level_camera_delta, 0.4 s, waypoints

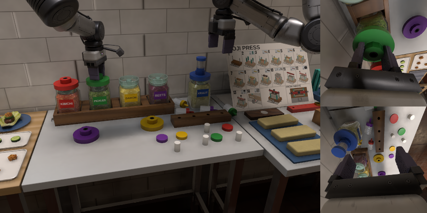R 228 216 965, 0 100 -1, 31 -1 -95, 94. L -253 332 976, 0 100 0, -22 0 -98, 41. Base. Camera 515, 0 44 90, 100 0 0

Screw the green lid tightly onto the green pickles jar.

R500500500 L500503498501607500490 B500500500
